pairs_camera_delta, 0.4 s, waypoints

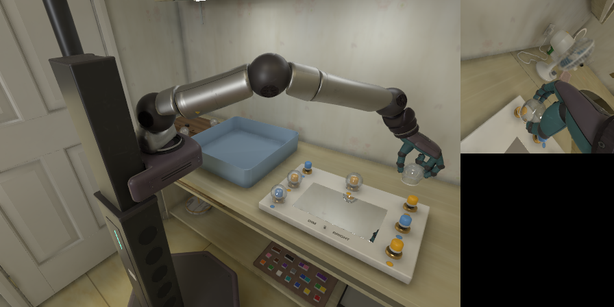R 549 51 735, 5 87 49, 93 14 -34, 48, tips 15 15 124, 24 78 125, 6 78 125, -10 43 56, -22 42 51. Base. Camera 606, -5 -87 -49

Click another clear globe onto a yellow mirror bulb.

position x=-2 y=-3 z=+1 rotation rx=-0.1 ry=+0.0 rz=-0.1 grip=-14 thumb thumb_x=+3 thumb_y=+32 thumb_z=-8 index index_x=-2 index_y=-17 index_z=-3 middle middle_x=+0 middle_y=-17 middle_z=-4 ring ring_x=+0 ring_y=+0 ring_z=+0 little little_x=+1 little_y=-1 little_z=+1 | base forward=+0 left=-30 turn_left=+0.0
